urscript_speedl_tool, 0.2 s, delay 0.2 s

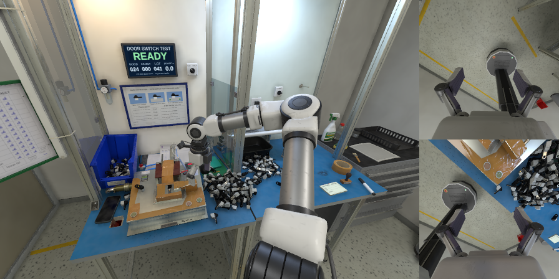R -37 474 542, 0 100 0, 53 0 84, 96. L -563 430 -30, 0 100 0, 53 0 84, 96. Camera 758, 0 48 88, 100 0 0

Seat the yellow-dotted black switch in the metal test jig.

speedl(in_tool([0.081, -0.016, 0.017, -0.01, 0.05, -0.04]), a=5) # right
rq_move(0) # right
speedl(in_tool([-0.002, 0.001, -0.001, 0.00, 0.00, 0.00]), a=5) # left
rq_move(0) # left
